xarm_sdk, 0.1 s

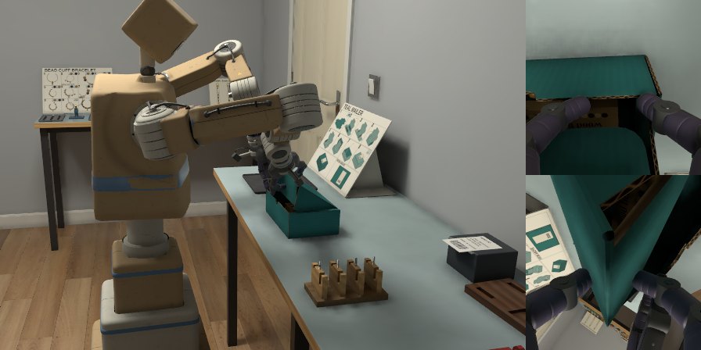R 419 23 134, 39 66 -64, -85 0 -52, 30, tips 0 -24 145, 0 22 146. L 382 108 90, 25 0 -97, 0 100 0, 37, tips 0 27 146, 0 -26 146. Base. Camera -59 -1432 589, 25 93 -27, 97 -26 2
right.set_servo_cartesian([418.6, 23.1, 133.5, -140.9, 34.2, -65.2])
right.set_gripper_position(201)
right.move_thumb(0.0, -24.0, 144.8)
right.move_index(0.0, 22.4, 146.0)
left.set_servo_cartesian([381.8, 107.9, 90.0, 179.8, 14.3, -180.0])
left.set_gripper_position(249)
left.move_thumb(0.0, 27.3, 146.0)
left.move_index(0.0, -26.2, 146.2)
base.move(0.0, 0.0, 0.0)

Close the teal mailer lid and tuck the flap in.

right.set_servo_cartesian([410.0, 22.4, 113.7, -134.2, 31.6, -61.7])
right.set_gripper_position(94)
right.move_thumb(0.0, -21.6, 144.7)
right.move_index(0.0, 16.0, 144.5)
left.set_servo_cartesian([379.9, 109.5, 90.3, 179.9, 14.0, -179.9])
left.set_gripper_position(340)
left.move_thumb(0.0, 31.8, 147.1)
left.move_index(0.0, -35.3, 149.1)
